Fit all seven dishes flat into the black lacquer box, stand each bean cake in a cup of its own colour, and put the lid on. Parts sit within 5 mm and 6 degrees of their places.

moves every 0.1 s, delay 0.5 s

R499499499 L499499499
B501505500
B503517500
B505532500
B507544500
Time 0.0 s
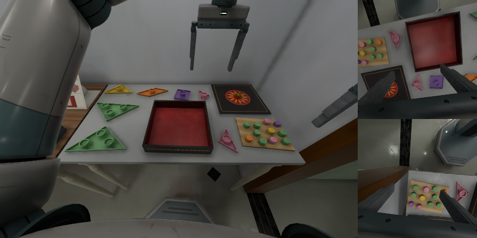C549 R624572306500600500400500507128e665530236 L531553359500600500400500508128e451500333

B508550500
B507550500
B506542500
B504528500
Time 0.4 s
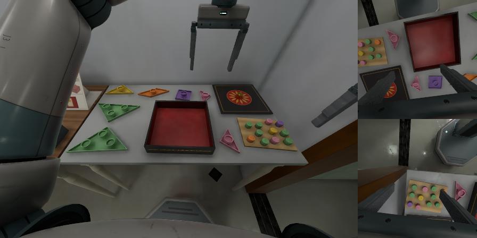C548 R623573306499600500400499507128e663530237 L530553359499600500400499508128e448500334

B502512500
hold
hold
hold
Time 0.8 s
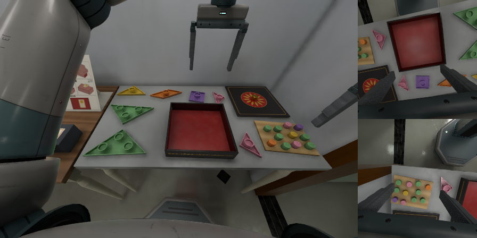C549 R624571306500600500400500507128e666530236 L531553359500600500400500508128e452500333

hold
hold
hold
hold
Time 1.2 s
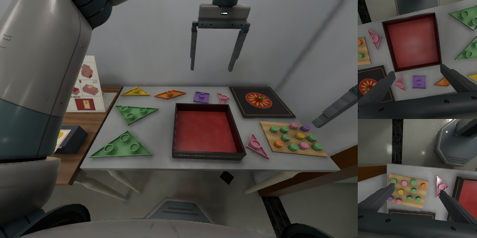C549 R624572306500600500400500507128e665531236 L531553359500600500400500508128e451500333

hold
hold
hold
L489504504500499500460
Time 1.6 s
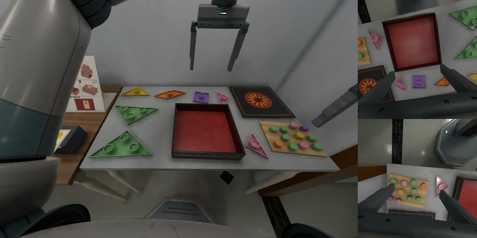C549 R624572306500600500400500507128e665530236 L531553359500600500400500507128e451500333

L480509511500499500460
L466517519500498500460
L455523526500497500465
L448527530500497500500
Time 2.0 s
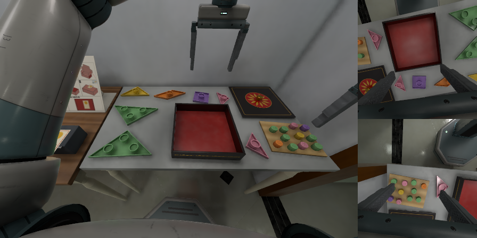C549 R624572306500600500400500507128e665530236 L531553359500600500400500508128e451500333

L445528532500496500500
L444529532500496500500e458520506
L444529532500496500500
L444529533500496500500
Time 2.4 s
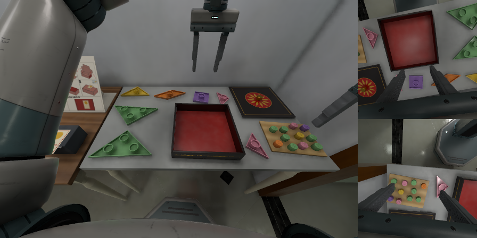C549 R624572306500600500400500507128e665530236 L524556363500600500400500506056e446502334

L443529533500497500500
L443529533501497500500
L443529533501496500500
L444529533501496500500
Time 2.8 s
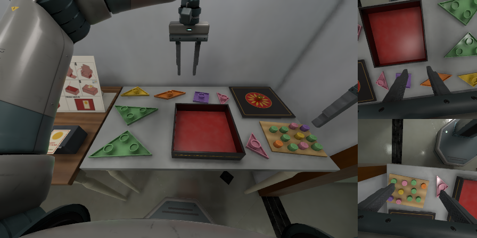C549 R624572306500600500400500507128e665530236 L507566374500600500400500502053e433508337

L444529532500496500500e474520499
L443529532500496500500
L443529532501496500500
L443529533501496501500
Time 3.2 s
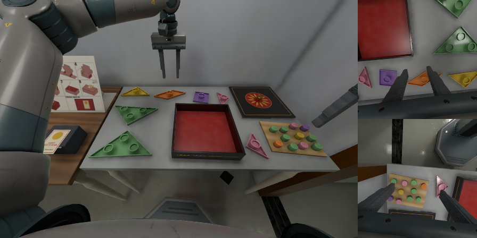C549 R624572306500600500400500507128e665530236 L487577387500600500400500498053e417517338

L444529533501497501500
L444529533500497501500
L444529533501496500500
L443530532501496500500
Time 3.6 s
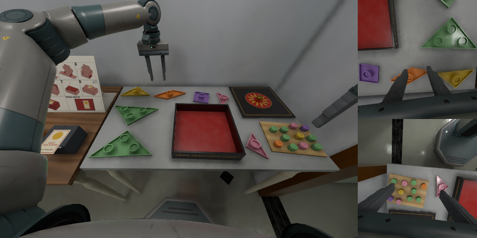C549 R624572306500600500400500507128e665531236 L472585396501600499400501494053e410522338

L444531532501496500500
L446532531501497500500
L451534529501497501500
L461532522501497501500
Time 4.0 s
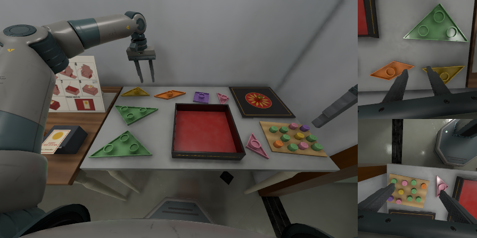C549 R624572306500600500400500507128e665531236 L452596409500600499401500489053e404531338

L473528515
L485518508
hold
L498503500
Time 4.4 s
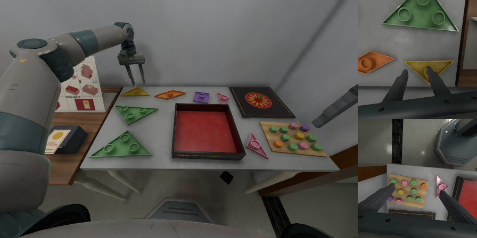C549 R624572306500600500400500507128e665531236 L435607419501600499401501485053e404539339

hold
hold
hold
hold
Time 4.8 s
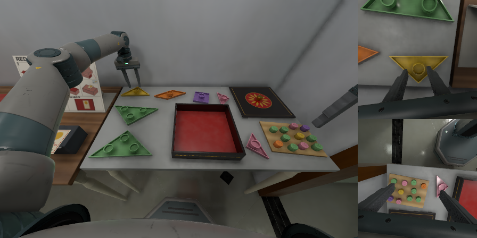C549 R624572306500600500400500507128e665531236 L428614423500600500401500484053e407543340

hold
L499498498
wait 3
L498507499
L497516500
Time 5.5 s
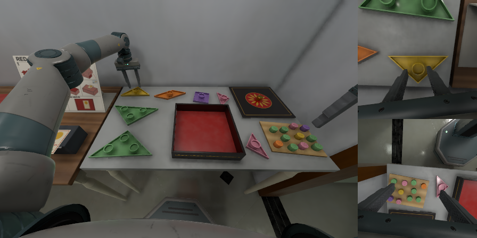C549 R624572306500600500400500507128e665531236 L428614423500600500401500484053e406544340

L497523500
L498523500
L499516499
hold
hold
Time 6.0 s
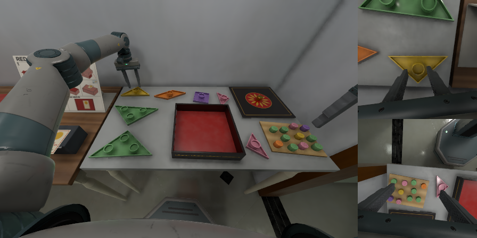C549 R624572306500600500400500507128e665531236 L428615423500600500401500484053e406545340

L499500498500500500472
hold
hold
hold
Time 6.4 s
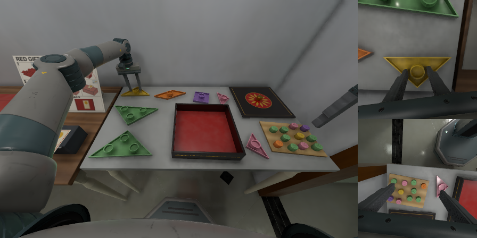C549 R624572306500600500400500507128e665531236 L427622424500600500401500484053e407548341

hold
hold
L500488498
L502475497500501500500
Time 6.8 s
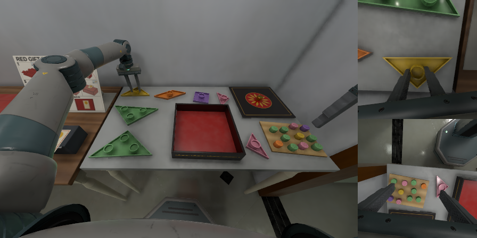C549 R624572306500600500400500507128e665531236 L427622424500600500401500484040e406548341

L514460492500503500500
L528453485500506500500e500472498
L544459478500508500500e500474497
L554468473500510499500e502477498
L561480469499511499500
L563488468499512499500
L565493467499512500500
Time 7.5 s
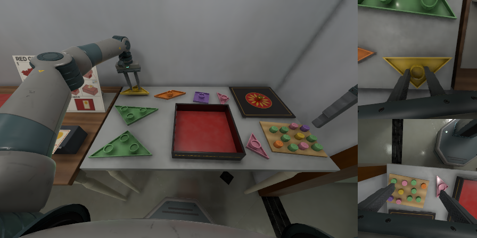C549 R624572306500600500400500507128e666531236 L429616423500600500401500485040e406545340

L566496467500513500500
L567497467500513499500
L566498467500513499500
L566499468499512499500
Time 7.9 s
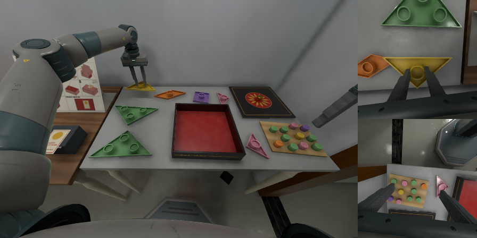C549 R624572306500600500400500507128e665530236 L447605414500600501400500496040e406535339

L566499468499512499500e535496508
L566499468499512499500
L566498467500513500500
L566498467500513500500
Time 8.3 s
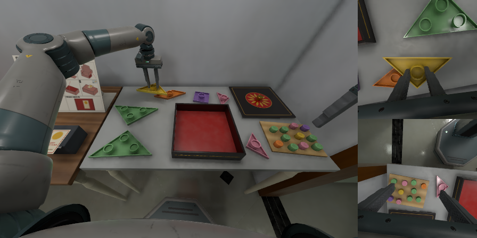C549 R624572306500600500400500507128e665530236 L468604404500600501401500511040e412534341

L566498467500513500500
L566499468500512499500
L565499468500512499500
L565498468500512499500
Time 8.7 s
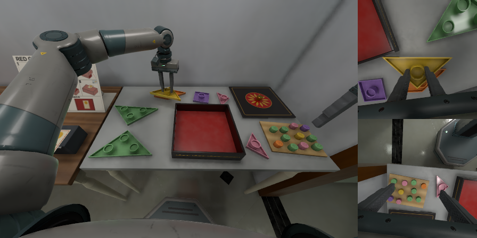C549 R624572306500600500400500507128e665530236 L490604394500600500403500524040e423532343

L566498467500513500500e557500498
L566498467500513500500e558499495
L566498468500512500500e559499492
L564498469500512499500
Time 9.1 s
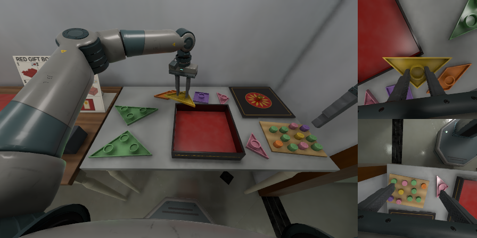C549 R624572306500600500400500507128e665530236 L511604384500600500407500538040e437532345

L560499470500511499500
L550499474500510499500
L537499480501507499500
L522498488501504499500
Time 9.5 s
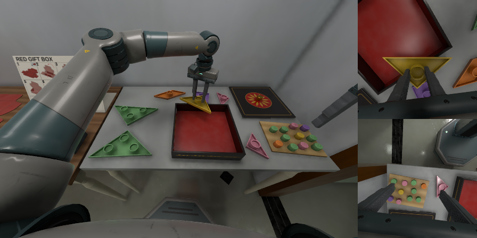C549 R624572306500600500400500507128e665530236 L530604375500600500413500549040e451532344

hold
L503498497500501500500
hold
hold
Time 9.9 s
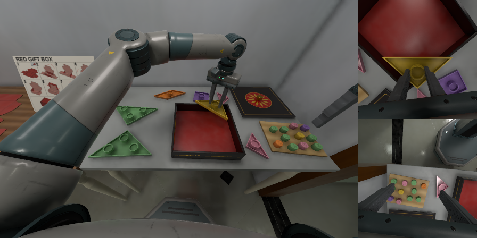C549 R624572306500600500400500507128e665530236 L552604365500600499420500560040e471532340

hold
L500506500
L501514501
L501523501
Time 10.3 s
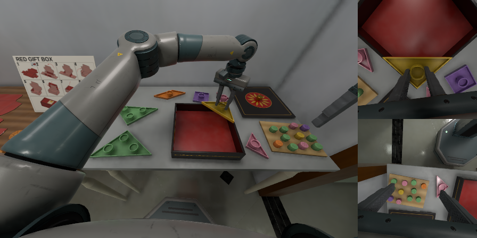C549 R624572306500600500400500507128e665530236 L556604362500600500422500562040e473532340

L500527500
L500526499
L499521499
L499515499
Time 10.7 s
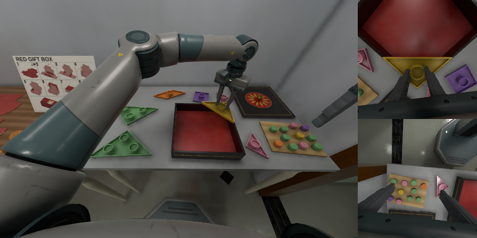C549 R624572306500600500400500507128e665530236 L556604362500600500422500563040e473533340

L500512500
L500509501
L501507501
L500506501
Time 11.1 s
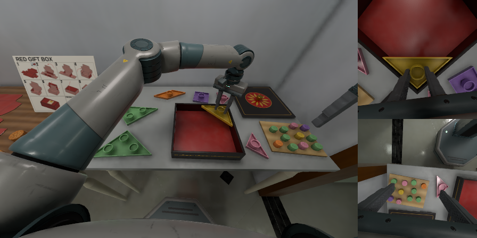C549 R624572306500600500400500507128e665530236 L556612363500600500422500563040e474538340

L500505500
L499504500
hold
hold
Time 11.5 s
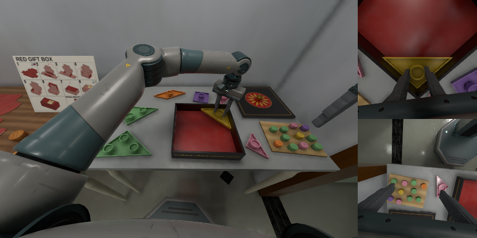C549 R624572306500600500400500507128e665530236 L557618363500600500422500563040e475541340

L499499499
hold
hold
L499499499500500500510
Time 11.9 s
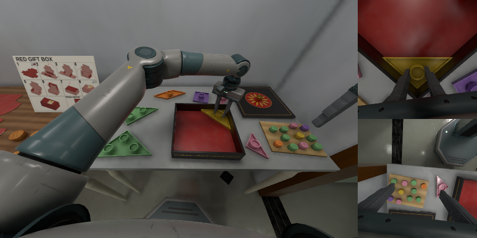C549 R624572306500600500400500507128e665530236 L557620364500600500422500563040e475542340

L499499499500500500509
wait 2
L498493499
L497482500
L491469505500497500500
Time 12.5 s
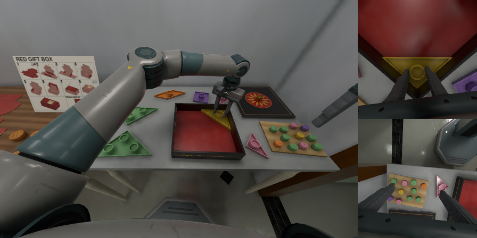C549 R624572306500600500400500507128e665530236 L557620364500600500422500563050e475542340

L481458512500493500500
L468458521500489500504
L456465529500485500500
L448478535500482500500
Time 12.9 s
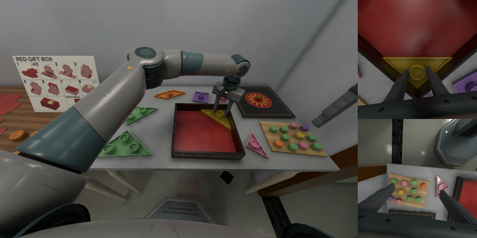C549 R624572306500600500400500507128e665530236 L557618364500600500422500563049e475541340

L444488539500480500500
L442495540500480500500
L441497541500479500500e463499505
L440499541500479500500e465499504
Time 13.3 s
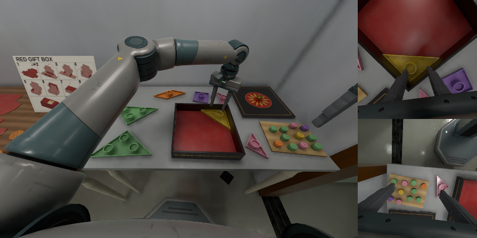C549 R624572306500600500400500507128e665530236 L551607368500600500417500556053e471536341

L440499541500479500500
L441499540500480500500
L440499540500480500500
L440501541500479500500
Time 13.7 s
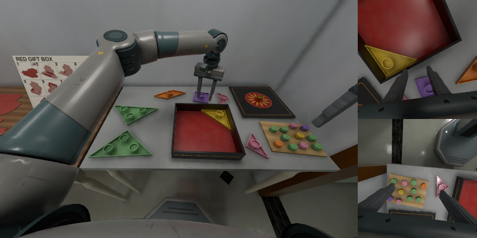C549 R624572306500600500400500507128e665530236 L533603381500600500407500537053e458533343

L440503541501479500500
L444509539501480501500
L448516535501482501500
L458522528500485501500
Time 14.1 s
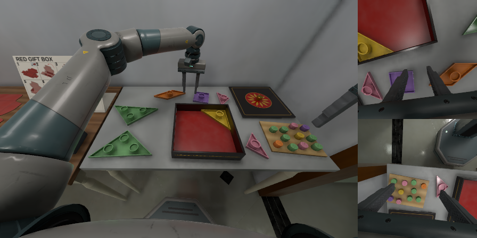C549 R624572306500600500400500507128e665530236 L512603396501600499401501512053e444533345

L470525519500490500500
L482522510501494500500
L491514504
hold
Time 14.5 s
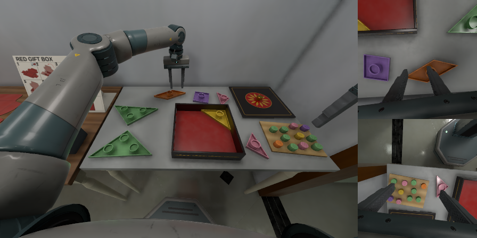C549 R624572306500600500400500507128e665530236 L496605408501600500400500491053e438535345

hold
hold
hold
L499505499
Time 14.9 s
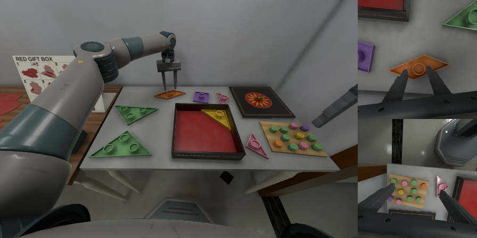C549 R624572306500600500400500507128e665530236 L487613415500600500402500480053e436541346

L498511499
L498516499
L498517499
L498516499
L498514499
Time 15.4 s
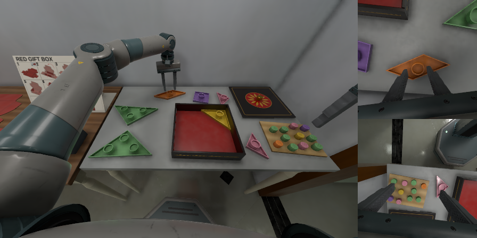C549 R624572306500600500400500507128e665530236 L487614415500600500402500480053e436541346

L499509499
hold
hold
L499499499500500500472
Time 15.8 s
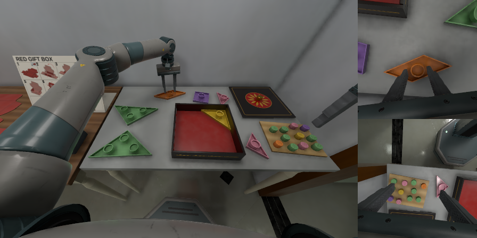C549 R624572306500600500400500507128e665530236 L486618415500600500402500480053e436544346

L499499499
hold
hold
hold
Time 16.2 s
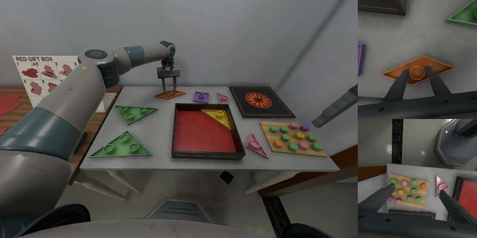C549 R624572306500600500400500507128e665530236 L486622415500600500402500480053e436546346

hold
L499489498
L501477497500501500500
L507463489500503500500
L515456478500506500500
L524459466500510500500
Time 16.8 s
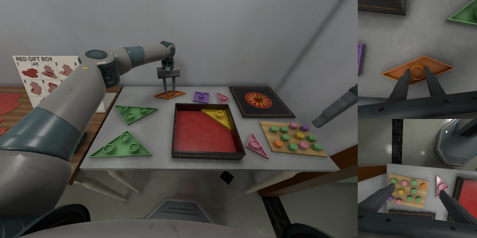C549 R624572306500600500400500507128e665530236 L486622415500600500402500480040e436546346

L530467457500512500500
L535477451499514500500e499480497
L538485447499515500500
L540491445499516500500
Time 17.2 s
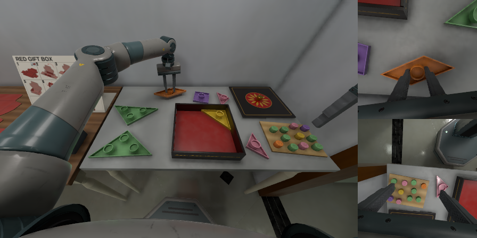C549 R624572306500600500400500507128e665530236 L488613412500600500402500482040e435541346

L541495445499516500500
L541497445499516499500
L540498445499516499500
L538499447499515499500
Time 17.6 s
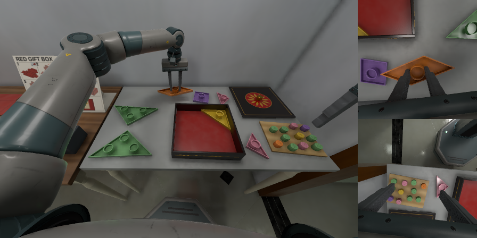C549 R624572306500600500400500507128e665530236 L498605400500600501400500495040e432535345

L535499452500514500500
L528499461500511500500
L520498471500509500500
L512498482
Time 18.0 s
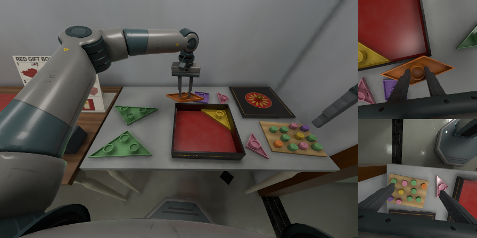C549 R624572306500600500400500507128e665530236 L511604383500600500401500513040e434531344

hold
hold
hold
hold
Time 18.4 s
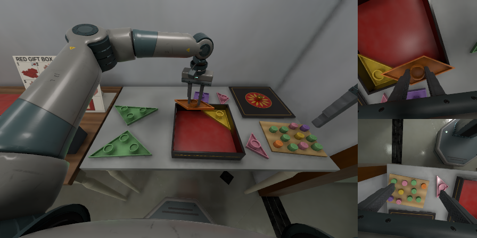C549 R624572306500600500400500507128e665530236 L522604367500600501404499528040e440530344

L499507499e501502500
L499515499
L499524499
L500528499
L499527498
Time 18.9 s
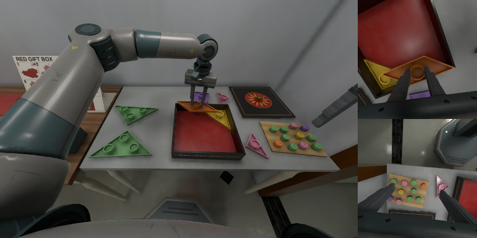C549 R624572306500600500400500507128e665530236 L524604365500600500405500530040e442530344

L499522498
L499516499
L499512500
L499508502
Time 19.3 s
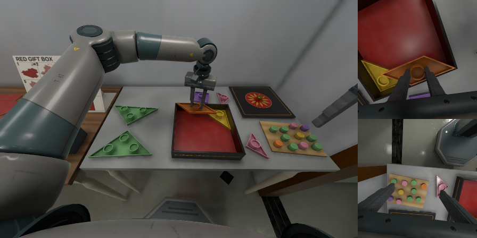C549 R624572306500600500400500507128e665530236 L524609365500600500405500530040e442533345

L499506503
L499506503
L499506502
hold
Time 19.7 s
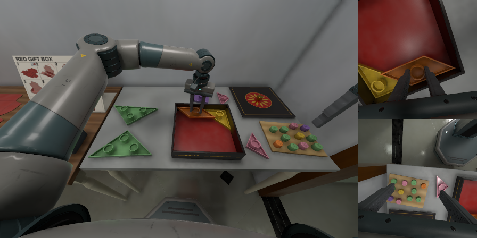C549 R624572306500600500400500507128e665530236 L524617365500600500405500530040e442537345

hold
hold
L499500499500500500510
L499500499500500500509
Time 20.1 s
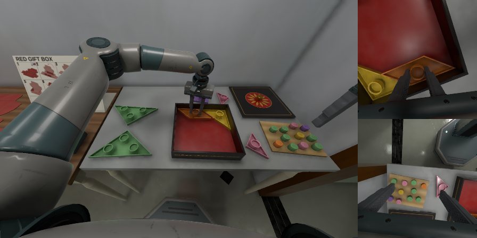C549 R624572306500600500400500507128e665530236 L524619366500600500405500530040e442538346

hold
hold
L498497499
L497488499500499500500
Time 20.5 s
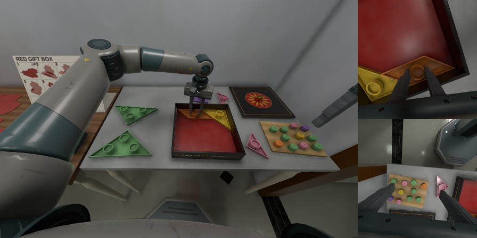C549 R624572306500600500400500507128e665530236 L524620367500600500405500530040e442539346

L493477499500496500500
L480467498500489500500
L464463497500481500504
L448469496500472500500e452476493
L438479496500466500500e443480490
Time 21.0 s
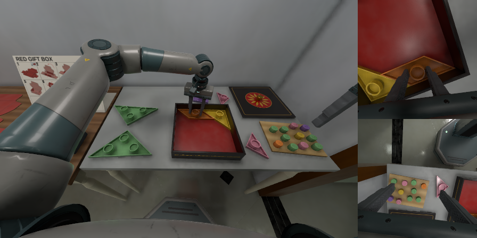C549 R624572306500600500400500507128e665530236 L524620367500600500405500530049e442539346

L432489496500462500500
L429495496499460500500
L428497495499459500500
L427498495499459500500
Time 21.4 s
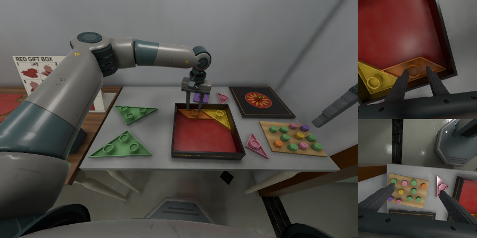C549 R624572306500600500400500507128e665530236 L517610366500600500401500517053e432531344

L427499495499459500500e439496476
L427500495499460500500e441495473
L428499495500460501500e443497471
L428499495500460501500e445500469
